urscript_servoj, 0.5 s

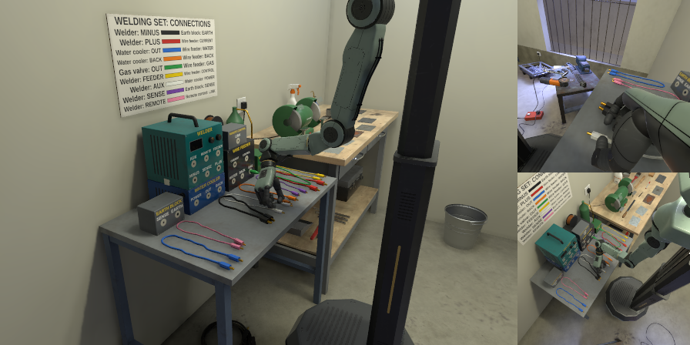R joints 14 5 70 35 -103 -89, 359 42 829, -44 5 -90, 10 99 0, 14, tips 22 33 128, 23 79 130, 8 52 89, -13 49 79. Torso joints 836. Base. Camera -163 1213 1480, 43 -83 -37, -89 -46 0
servoj([0.2368, 0.0925, 1.2222, 0.6030, -1.8059, -1.5562])
rq_move(225)
set_thumb([0.022, 0.033, 0.128])
set_index([0.023, 0.079, 0.130])
set_middle([0.008, 0.052, 0.089])
set_ring([-0.013, 0.049, 0.079])
set_torso([0.836])
set_base([0.000, 0.000, 0.0000])

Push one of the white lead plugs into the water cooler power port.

servoj([0.2352, 0.1303, 1.0798, 0.5893, -1.7215, -1.6201])
rq_move(224)
set_thumb([0.022, 0.034, 0.129])
set_index([0.023, 0.080, 0.131])
set_middle([0.008, 0.052, 0.090])
set_base([0.000, 0.000, 0.0001])
